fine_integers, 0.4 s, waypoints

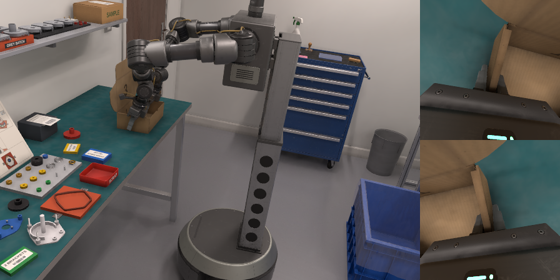R 538 -93 19, 30 1 -96, 1 -100 0, 13. L 538 135 20, 32 0 -95, 0 -100 0, 13. Base. Camera -39 1702 791, 11 -89 -44, -98 -17 11
53756,-9305,1855,-31006,-89,-4680,1339,53836,13509,2024,-30972,-51,-5012,1350,0,0,0

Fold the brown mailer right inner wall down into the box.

54381,-9384,1443,-30937,-85,-5390,1331,54192,13574,1456,-30874,-76,-5439,1337,-5,0,1
